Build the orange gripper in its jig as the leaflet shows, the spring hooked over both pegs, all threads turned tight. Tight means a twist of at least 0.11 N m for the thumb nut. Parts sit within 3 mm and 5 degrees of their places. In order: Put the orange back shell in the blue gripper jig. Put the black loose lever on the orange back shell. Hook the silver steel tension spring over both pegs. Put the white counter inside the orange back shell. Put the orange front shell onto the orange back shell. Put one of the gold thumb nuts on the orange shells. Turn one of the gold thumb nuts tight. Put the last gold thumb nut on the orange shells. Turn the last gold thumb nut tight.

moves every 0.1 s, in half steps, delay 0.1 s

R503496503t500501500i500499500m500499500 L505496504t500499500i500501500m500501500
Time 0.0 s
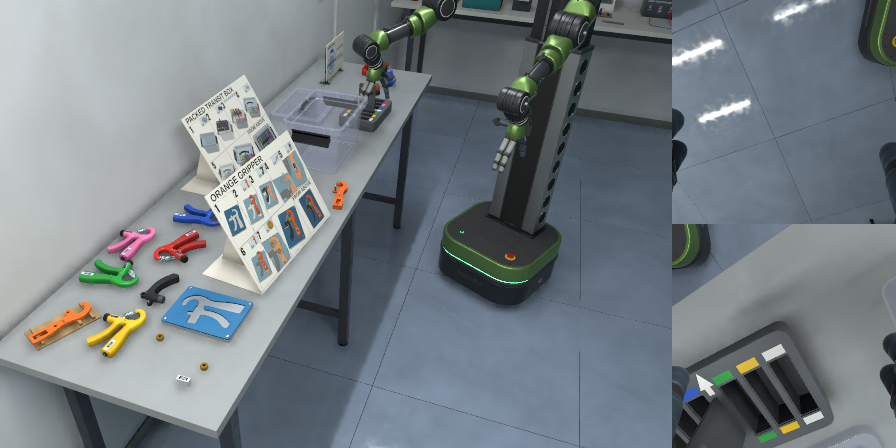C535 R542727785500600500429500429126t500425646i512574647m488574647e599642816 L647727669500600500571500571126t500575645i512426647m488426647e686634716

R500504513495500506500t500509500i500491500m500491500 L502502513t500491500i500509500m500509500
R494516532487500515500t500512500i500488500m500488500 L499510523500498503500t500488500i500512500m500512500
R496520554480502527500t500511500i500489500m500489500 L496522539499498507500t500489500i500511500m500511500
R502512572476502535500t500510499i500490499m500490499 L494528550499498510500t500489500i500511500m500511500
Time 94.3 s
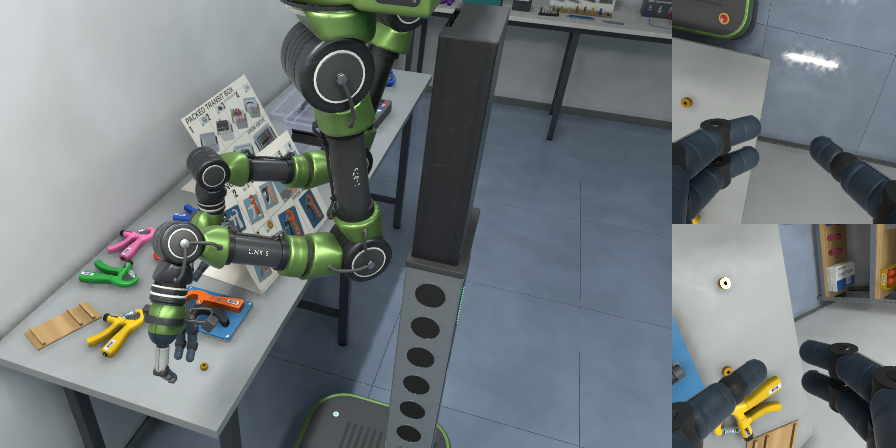C535 R426711494477577441479437425022t500480646i512519647m488519647e508669558 L433705429501600501479502402033t500526646i512476646m488476646e515671474

R506560469534414523500
R507560471533414521500
R507558471533412521500
R506558473530412520500
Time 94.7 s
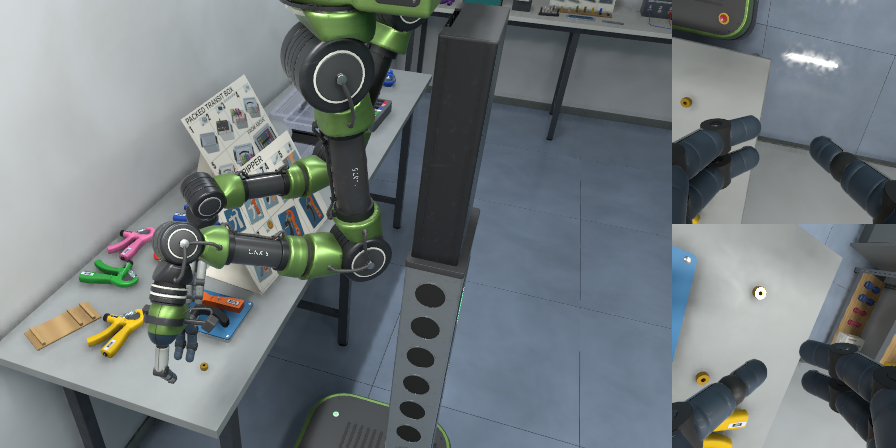C535 R427722488496587450530454417022t500480646i512519647m488519647e504667552 L433705429501600501479502402033t500526646i512476646m488476646e515671474

R507556471530412520500
R507556471529412518500
R507556471528412519500
R507556471528412519500
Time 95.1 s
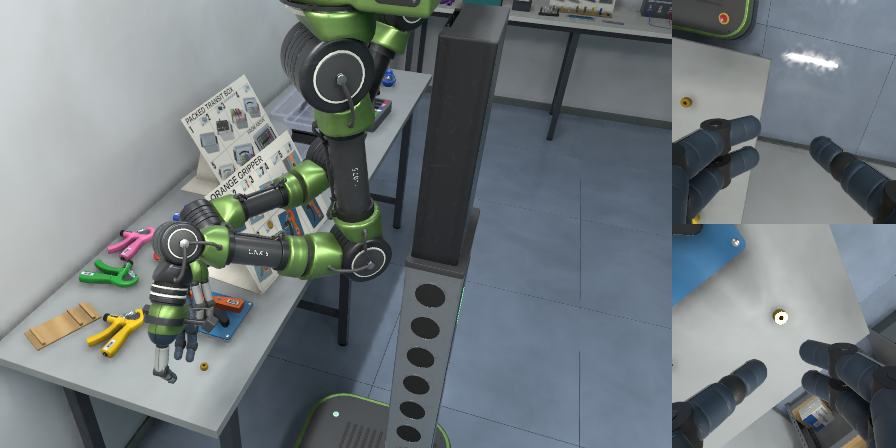C535 R428732483509594468575473439022t500480646i512519647m488519647e501664546 L433705429501600501479502402033t500526646i512476646m488476646e515671474

R509558470526412519500
R509556470526410519500
R511558469524410520500
R510554472521416519500
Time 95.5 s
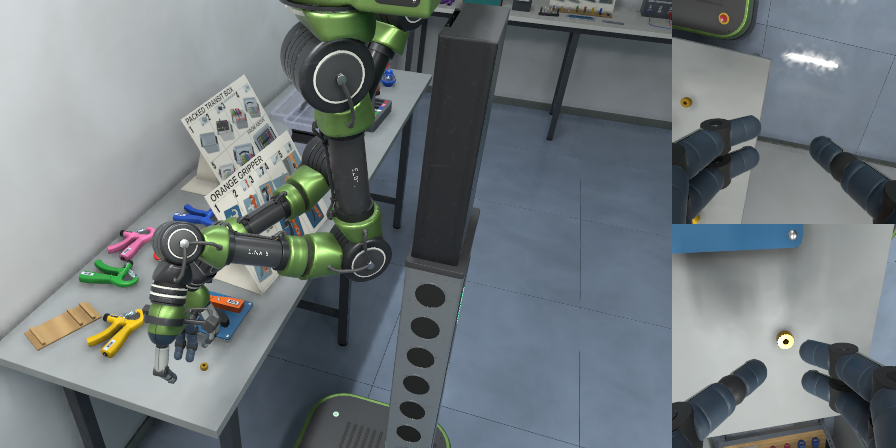C535 R429743478510599490598489485022t500480646i512519647m488519647e500661540 L433705429501600501479502402033t500526646i512476646m488476646e515671474

R511548476519426518500
R508530483512452512500
hold
hold
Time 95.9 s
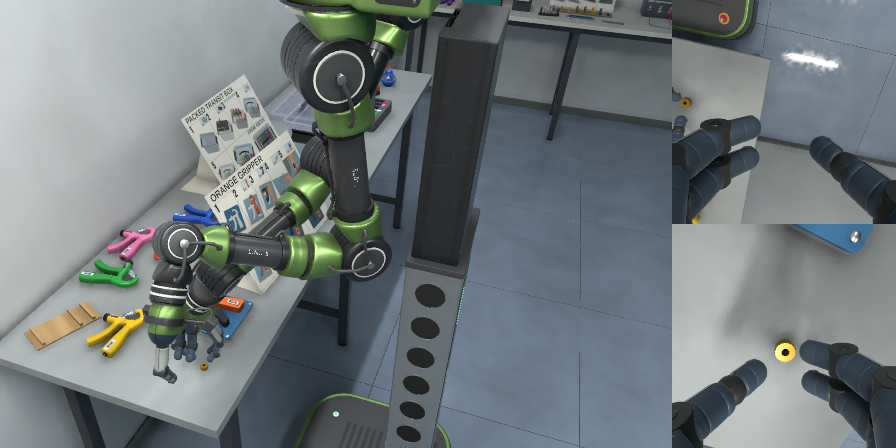C535 R430750475503600501598496519022t500480646i512519647m488519647e499659536 L433705429501600501479502402033t500526646i512476646m488476646e515671474

hold
R503500501498500501500
hold
R503504501
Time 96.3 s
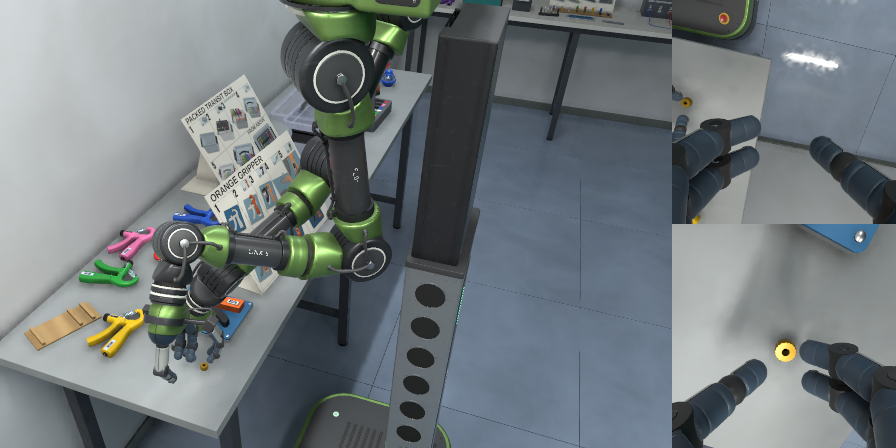C535 R430750475503600501598497519022t500480646i512519647m488519647e499660536 L433705429501600501479502402033t500526646i512476646m488476646e515671474

R503512501
R503522501
R503530501
R503530501499500503500
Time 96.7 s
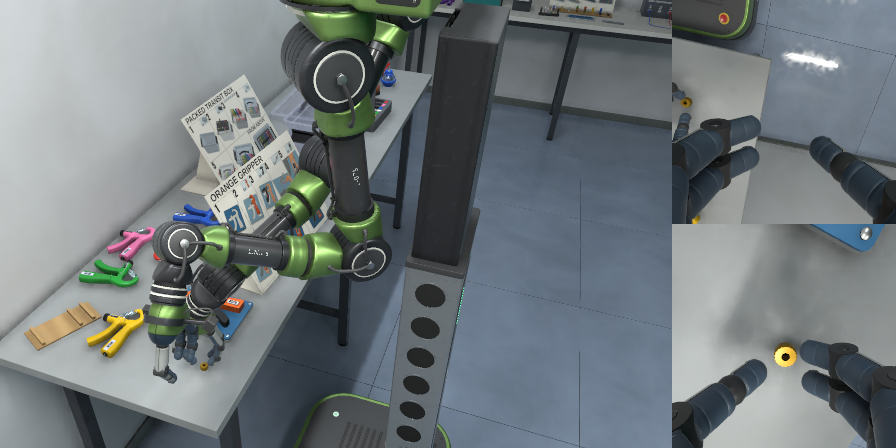C535 R430753475503600501598497519022t500480646i512519647m488519647e498658535 L433705429501600501479502402033t500526646i512476646m488476646e515671474

R503526503
R503514501
R503506501
hold
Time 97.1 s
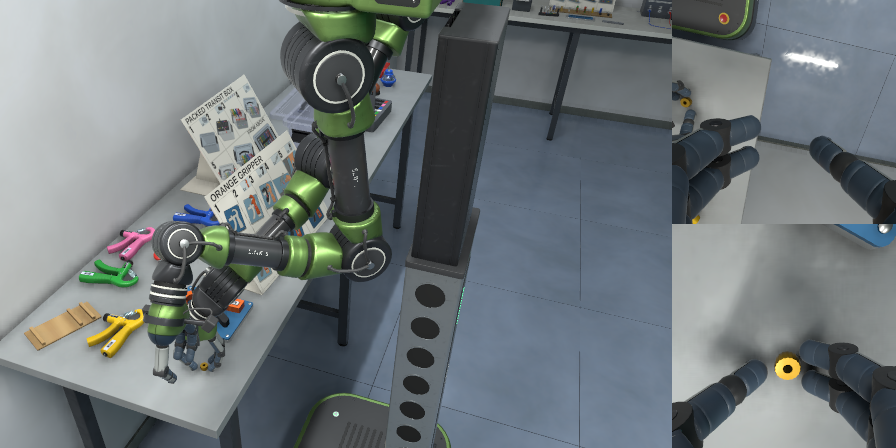C535 R430757475502600500598498519022t500480646i512519647m488519647e496657533 L433705429501600501479502402033t500526646i512476646m488476646e515671474

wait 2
Rt500505500i500494500m500494500
hold
Rt500505500
Rt500505500i500494500m500494500
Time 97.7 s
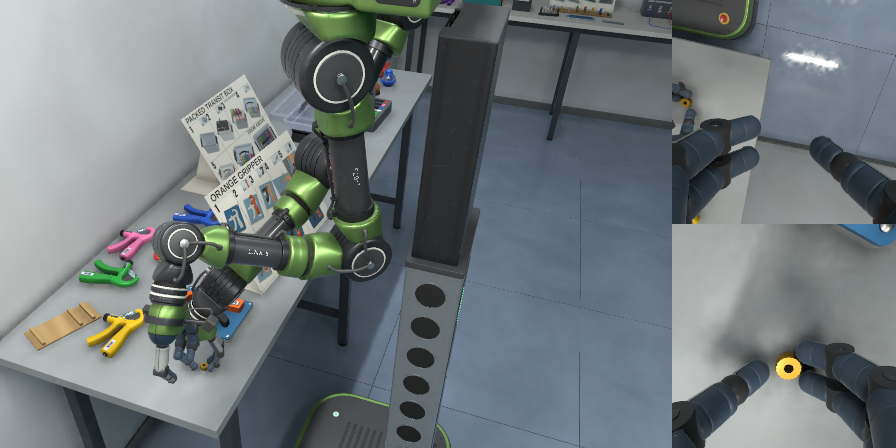C535 R429757475502600500598498519014t500483646i512515647m488515647e496657533 L433705429501600501479502402033t500526646i512476646m488476646e515671474

Rt500505500i500494500m500494500
Rt500505500i500494500m500494500
Rt500503499i500498499m500498499
Rt500506497i500496497m500496497
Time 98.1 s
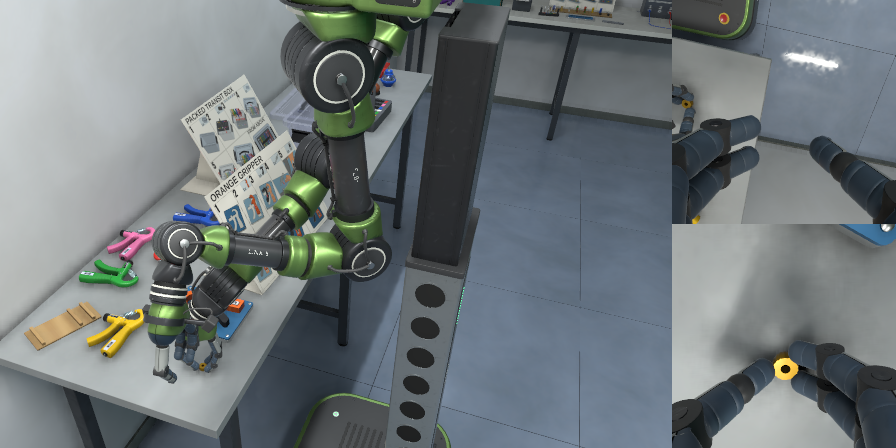C535 R429757475502600500598498519009t500485647i512511648m488511648e496657533 L433705429501600501479502402033t500526646i512476646m488476646e515671474

Rt500510495i500494496m500494496
hold
R503490503i500493498m500493498
R503472503t500508497
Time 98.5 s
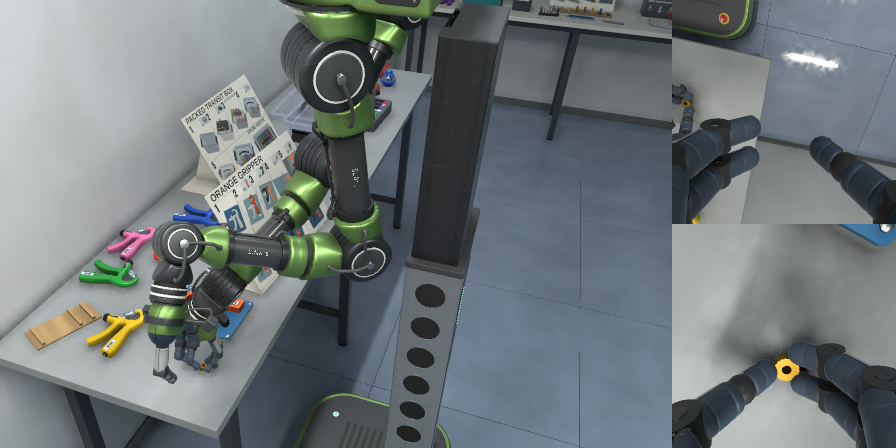C535 R430757475502600500598498519007t500487645i512512647m488511646e497657533 L433705429501600501479502402033t500526646i512476646m488476646e515672474

R497448519502508499500i500492497
R489428546504520500500m500492497
R483426583504534498500
R481438613500542500500
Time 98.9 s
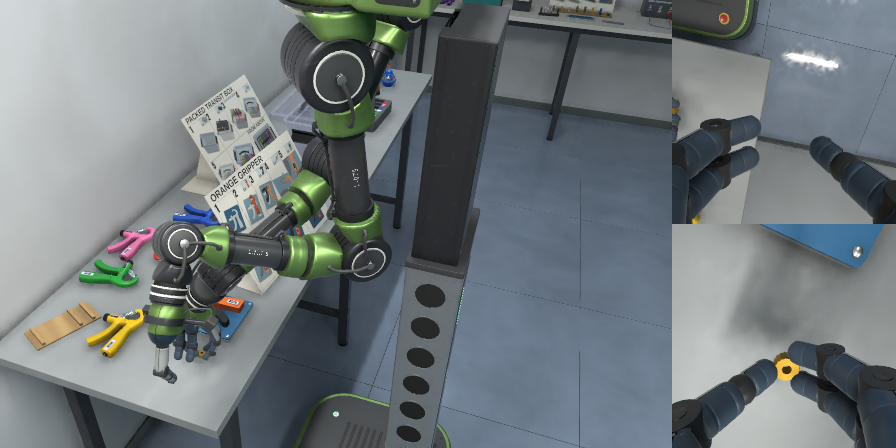C535 R428746481502600502600498509007t500487645i512511647m488511647e502662541 L433705429501600502479502402033t500526646i512476646m488476646e515671474

R487458634498544501500
R500476643496542502500
R514490644498540501500
R523498640500538500500
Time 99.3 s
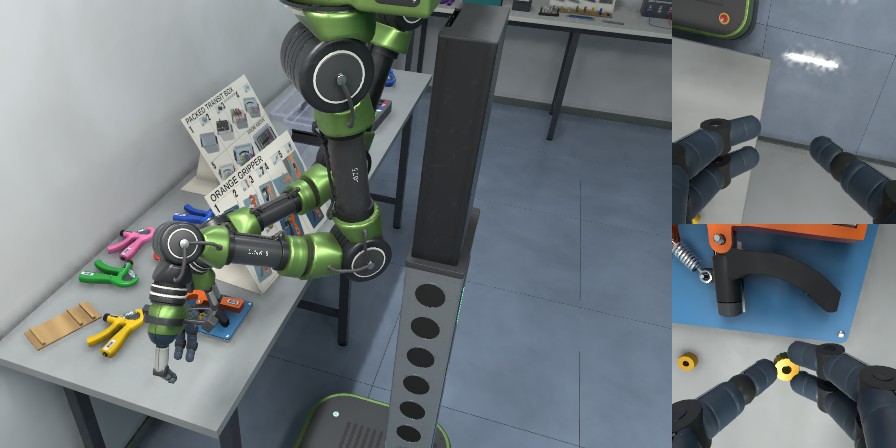C535 R427741505502600499599498483007t500487645i512511647m488511647e510669555 L433705429501600502479502402033t500526646i512476646m488476646e515672474

R525502620502534499500
R522500593502526499500
R514498559502516499500
R509498531
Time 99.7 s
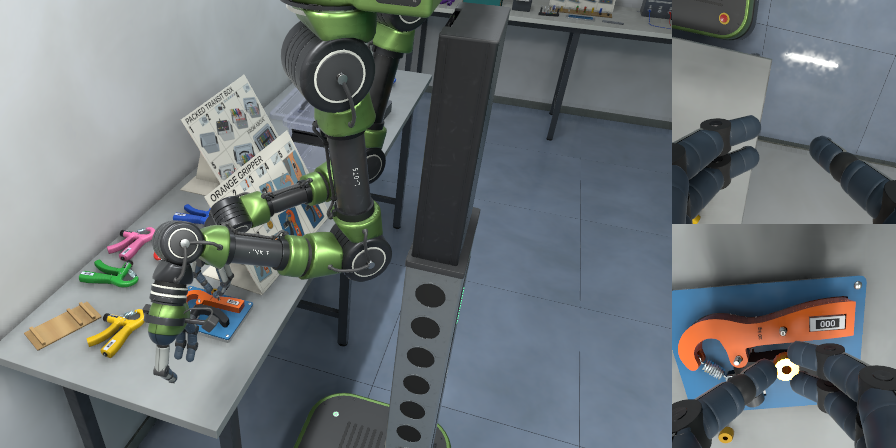C535 R430741523502600498594497467007t500487645i512511647m488511647e518672563 L433705429501600501479502402033t500526646i512476646m488476646e515672474

hold
hold
hold
hold
hold
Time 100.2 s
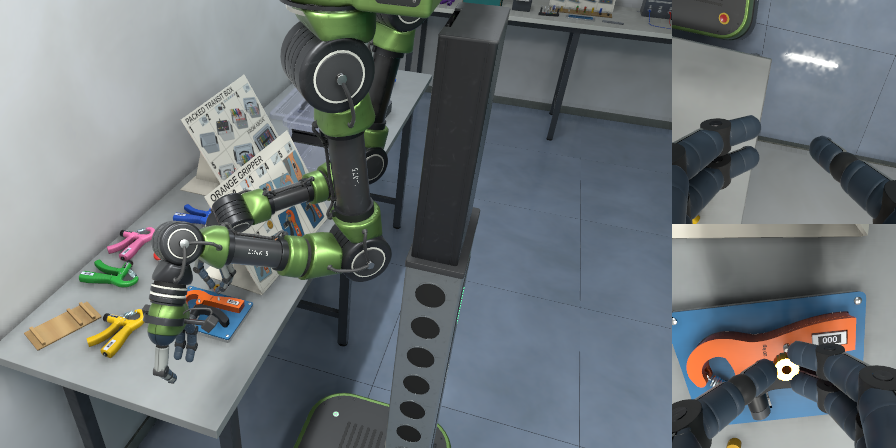C535 R430741524502600499594497466007t500487645i512511647m488511647e519672564 L433705429501600501479502402033t500526646i512476646m488476646e515672474

R502508499501512502500
R504516498501522502500
R504522498500526500500
R504524500500522500500
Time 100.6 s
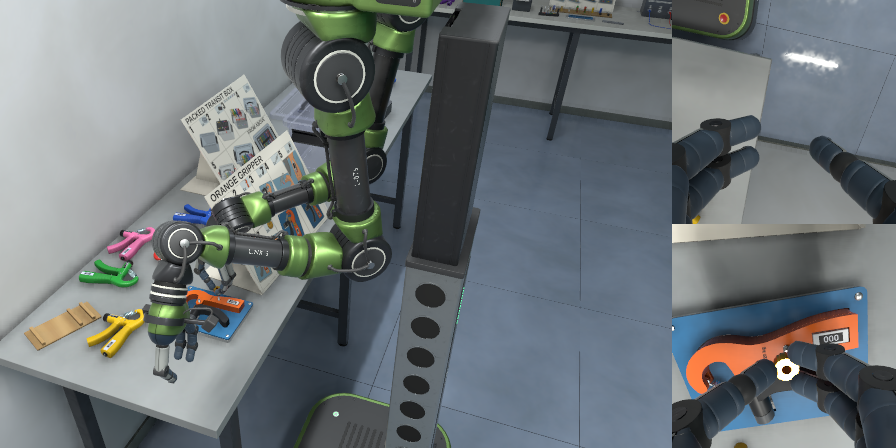C535 R431743524502600499590498457007t500487645i512511647m488511647e517671562 L433705429501600501479502402033t500526646i512476646m488476646e515672474

R503520501500514500500
R504514500
R503508501
R503506501
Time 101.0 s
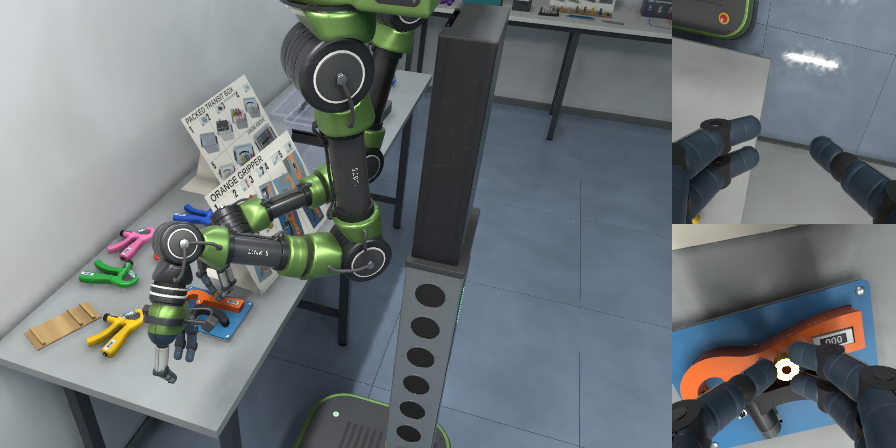C535 R431746524502600499587498451007t500487645i512511647m488511647e516671562 L433705429501600501479502402033t500526646i512476646m488476646e515672474

R503506501
R503506501
hold
R503502501500502500500
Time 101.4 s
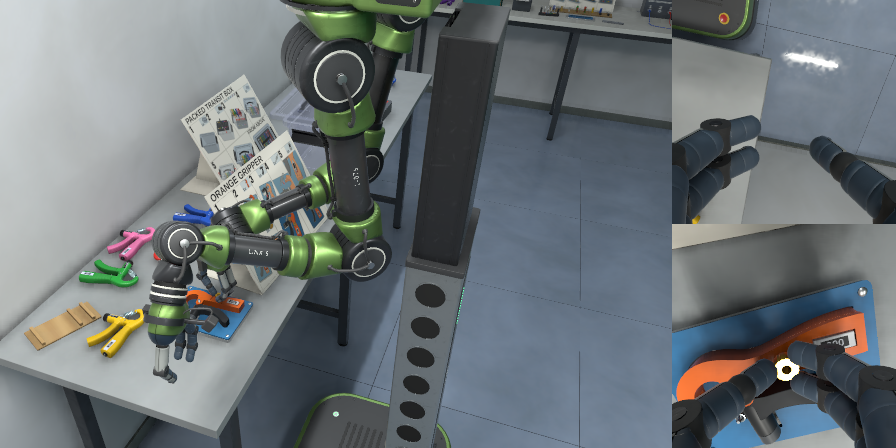C535 R431748524502600499587498451007t500487645i512511647m488511647e516671561 L433705429501600501479502402033t500526646i512476646m488476646e515672474

R503500501500516500500
R503500501501536502500
R503498503501572502500
R503498503500606500500
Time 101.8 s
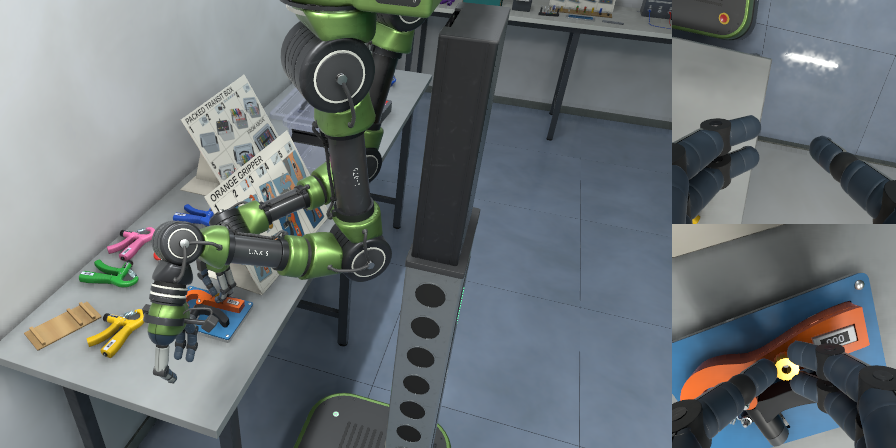C535 R431748524501600499576498435007t500487645i512511647m488511647e513670560 L433705429501600501479502402033t500526646i512476646m488476646e515672474

R503498503500630500500
R505498502502638499500
R505498502502640499500
R505498502501638497500
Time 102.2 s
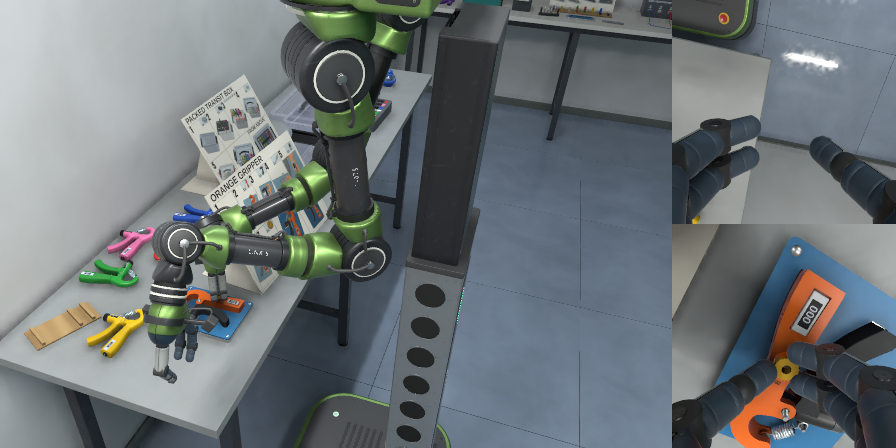C535 R431748524499600498506498400007t500487645i512511646m488511647e502666553 L433705429501600501479502402033t500526646i512476646m488476646e515672474

R505498502501638497500
R504498500501638497500
R506498499499638498500
R504498498499636498500
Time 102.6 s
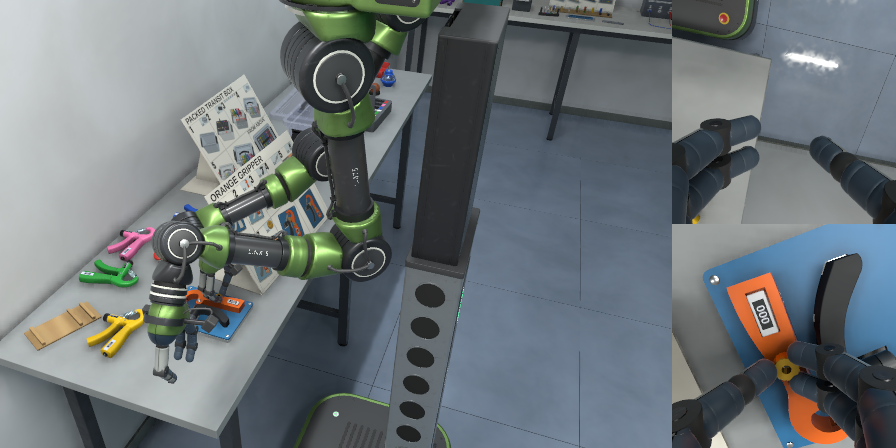C535 R431748524498600499429498429007t500487645i512511646m488511647e491661550 L433705429501600501479502402033t500526646i512476646m488476646e515671474

R504500500499634498500
R504498498499634498500
R504498498499636498500
R504498498499638498500
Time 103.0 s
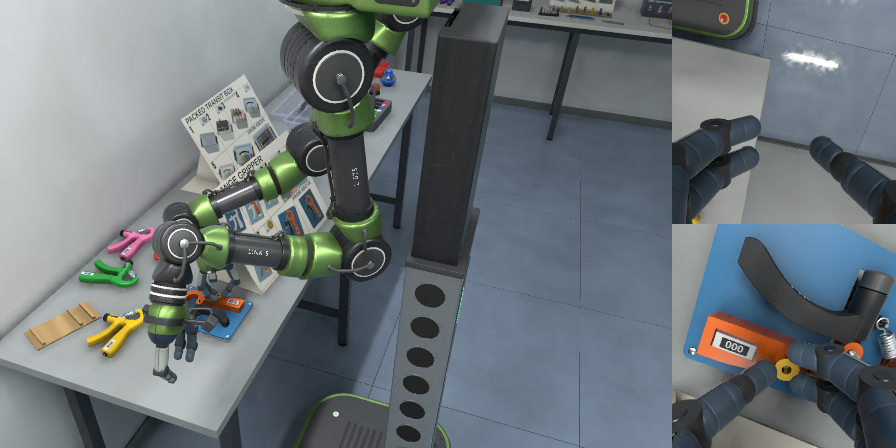C535 R432748524498600500400498503007t500487645i512511646m488511647e490661555 L433705429501600501479502402033t500526646i512476646m488476646e515671474

R502500499499638498500
R502498499498638501500
R502498499498640501500
R502498499498640501500
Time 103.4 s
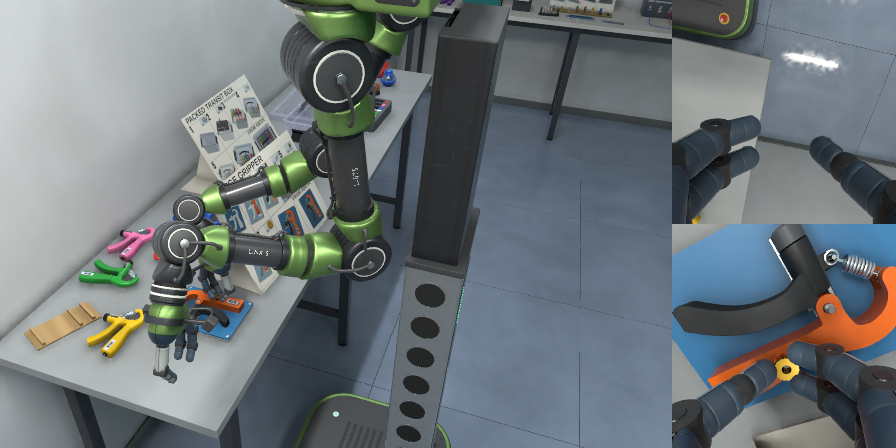C535 R431748523499600502436498577007t500487645i512511646m488511647e499667562 L433705429501600501479502402033t500526646i512476646m488476646e515671474

R500498500498638501500
R500498500498636501500
R500500500499630503500
R500500500501624502500t500507498m500492497
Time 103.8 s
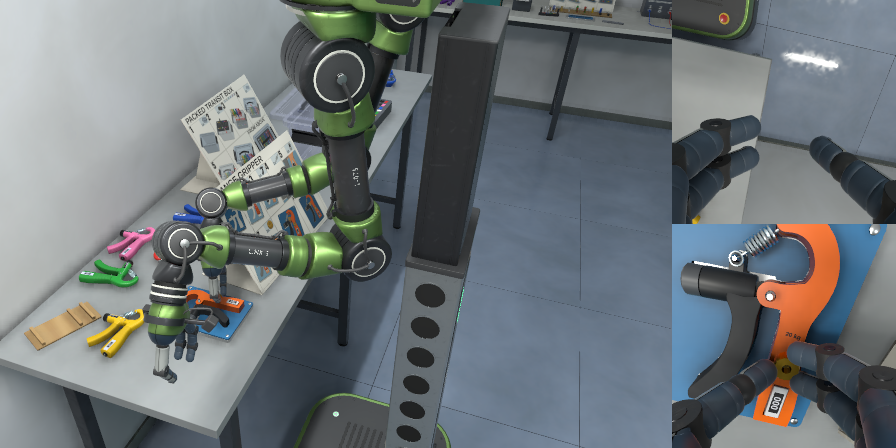C535 R431748523501600502514498599007t500487645i512511646m488511647e513671566 L433705429501600501479502402033t500526646i512476646m488476646e515671474

R499500503501612502500
R499498503501602502500
R501500502501588502500
R503500501501574502500
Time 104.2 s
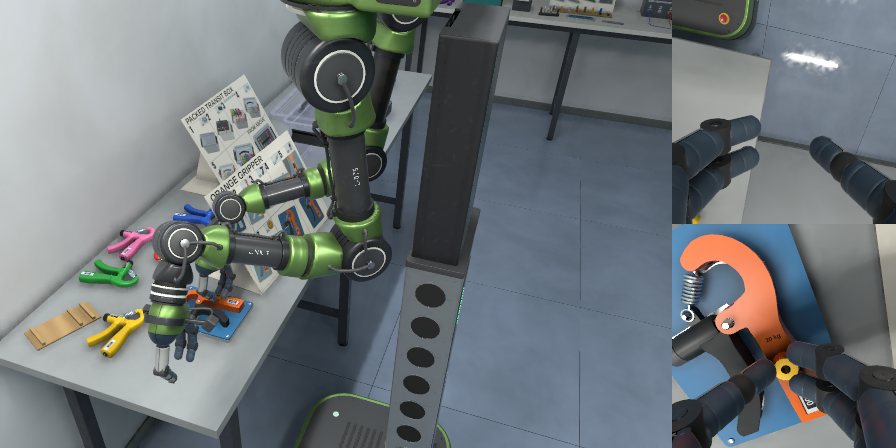C535 R431748524502600501571498571007t500486645i512511646m488510647e520672567 L433705429501600501479502402033t500526646i512476646m488476646e515672474

R503500501501548502500
hold
hold
hold
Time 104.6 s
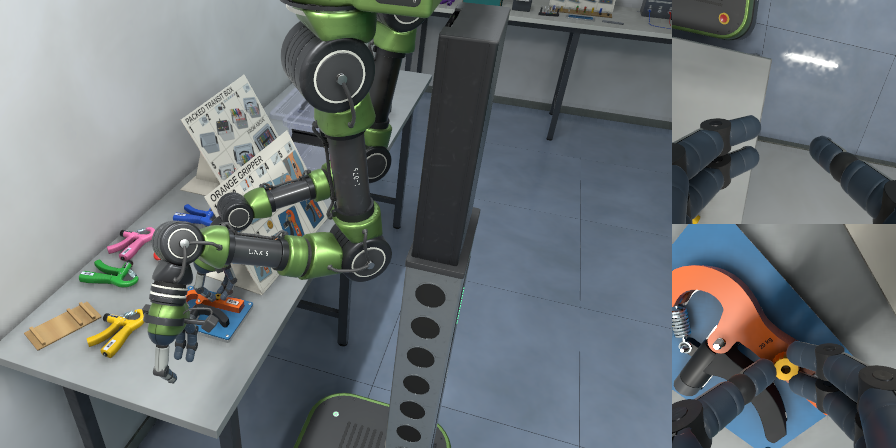C535 R431748524502600501584498554007t500486645i512511646m488510647e521672567 L433705429501600501479502402033t500526646i512476646m488476646e515672474

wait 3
R503500501
hold
hold
R503500501500494500500t500504499i500497499m500497499
R502498499500484500500t500500501i500500501m500499500
R502498499500460500500t500498500i500502500m500502500
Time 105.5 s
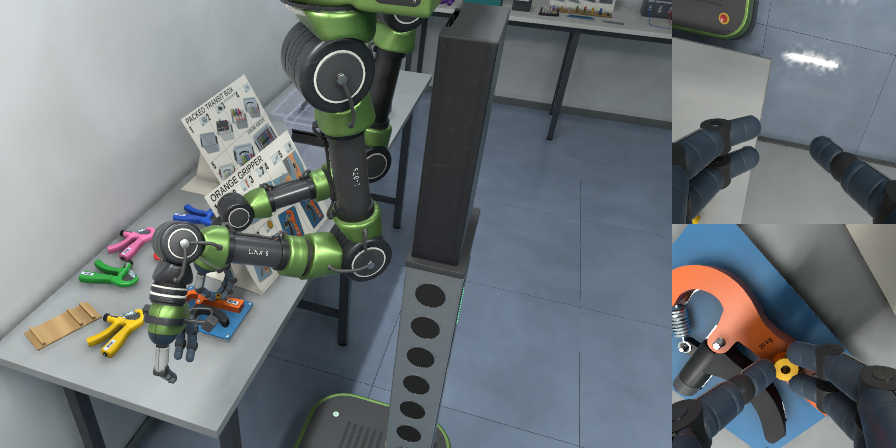C535 R431748524502600501582498557008t500485646i512511647m488511647e521672567 L433705429501600501479502402033t500526646i512476646m488476646e515672474

R502498499500434500500t500497500i500503500m500503500
R504498498498414501500t500496499i500504499m500504499
R503498497498404501500m500503500
R504498498498394501500t500499500
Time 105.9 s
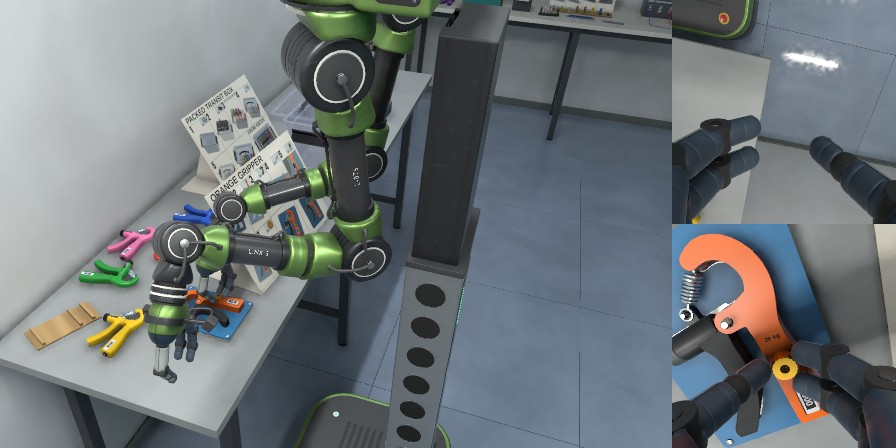C535 R431748524501600502548498588016t500482646i512515646m488514646e518672567 L433705429501600501479502402033t500526646i512476646m488476646e515672474

R504498498498386501500m500503500
R503496501498378501500t500501500i500501500
R504496500500372500500
R505498502500368500500
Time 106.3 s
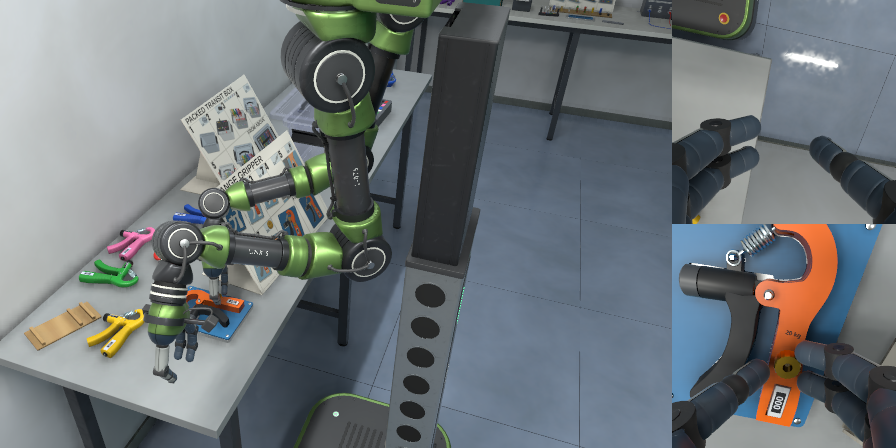C535 R431748523499600502478498598017t500482646i512516646m488516646e508670565 L433705429501600501479502402033t500526646i512476646m488476646e515672474

R505498502499368498500
R503498503501368497500
R503498503502368499500
R503498503502368499500
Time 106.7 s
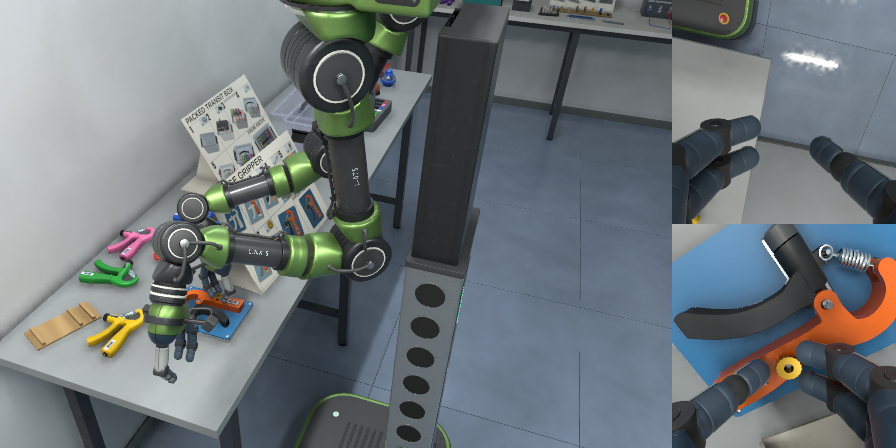C535 R432748524498600500415498552018t500482646i512516646m488517646e496665559 L433705429501600501479502402033t500526646i512476646m488476646e515671474

R504498505502368499500
R502498506502370499500
R502498506502372499500
R500498504503372501500
